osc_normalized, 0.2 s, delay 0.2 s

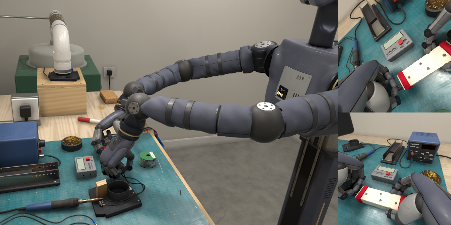R 690 -98 22, 0 59 -81, 100 1 1, 30, tips 15 24 124, 23 69 125, 6 69 125, -10 43 56, -22 42 51. L 682 20 8, -31 -1 -95, -95 -3 31, 0, tips 17 -38 107, 19 -52 109, 7 -45 63, -10 -42 56, -22 -41 51. Camera 860 745 533, -36 -85 -39, -93 35 9

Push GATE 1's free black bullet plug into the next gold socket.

[-0.002, 0.004, -0.001, 0.000, 0.000, 0.000, 0.69, 0.000, 0.000, 0.000, 0.000, 0.000, 0.000, 0.000, 0.000, 0.000, 0.000, 0.000, 0.000, 0.000, 0.000, 0.000, -0.001, -0.019, -0.003, 0.000, 0.000, 0.000, 0.99, 0.000, 0.000, 0.000, 0.000, 0.000, 0.000, 0.000, 0.000, 0.000, 0.000, 0.000, 0.000, 0.000, 0.000, 0.000]
